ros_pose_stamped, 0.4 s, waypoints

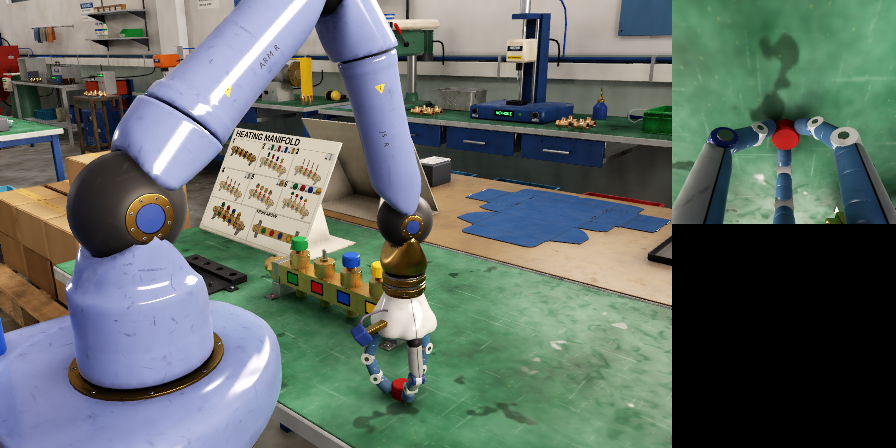R 401 -81 19, -1 0 -100, 51 86 -1, 28, tips 0 -19 147, 19 11 147, -21 12 147. Base. Camera -208 -548 506, 68 67 -30, 69 -72 -3
pose: {position: {x: 0.4005, y: -0.0814, z: 0.0191}, orientation: {x: -0.262, y: -0.965, z: 0.002, w: 0.005}}
gripper: {position: 0.0276}
thumb: {thumb_x: 0.0000, thumb_y: -0.0192, thumb_z: 0.1468}
index: {index_x: 0.0193, index_y: 0.0114, index_z: 0.1468}
middle: {middle_x: -0.0206, middle_y: 0.0121, middle_z: 0.1465}
base: {forward: 0.0000, left: 0.0000, turn_left: 0.000}

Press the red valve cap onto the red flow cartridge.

pose: {position: {x: 0.4011, y: -0.0799, z: 0.0238}, orientation: {x: -0.262, y: -0.965, z: 0.002, w: 0.004}}
gripper: {position: 0.0089}
thumb: {thumb_x: 0.0000, thumb_y: 0.0095, thumb_z: 0.1282}
index: {index_x: -0.0166, index_y: -0.0093, index_z: 0.1182}
middle: {middle_x: 0.0150, middle_y: -0.0085, middle_z: 0.1190}
